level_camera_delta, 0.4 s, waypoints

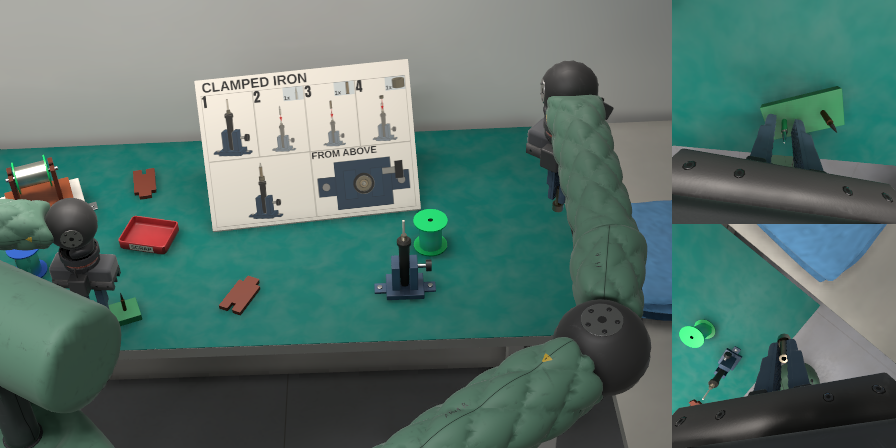R 303 1171 1391, 0 100 0, 76 0 -65, 9. L -521 1393 1385, 0 100 0, 99 0 -12, 21. Base. Camera 2228, -4 66 75, 100 6 0

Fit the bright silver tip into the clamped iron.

R500500500500500500491 L500497500500500500479 B500500500
